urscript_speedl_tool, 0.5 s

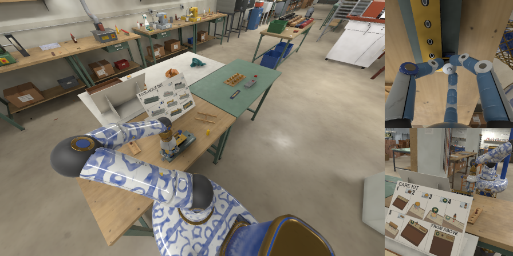R -133 691 395, 0 100 1, 29 1 -96, 22, tips 0 -18 145, 18 0 145, -12 17 146. Base. Camera 760, 0 76 65, 100 0 0

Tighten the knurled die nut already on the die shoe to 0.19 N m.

speedl(in_tool([0.001, 0.001, 0.001, 0.00, 0.00, -1.86]), a=5)
rq_move(211)
set_thumb([0.000, -0.002, 0.000])
set_index([0.002, 0.004, 0.000])
set_middle([-0.003, 0.004, 0.000])
set_base([0.000, 0.000, 0.000])
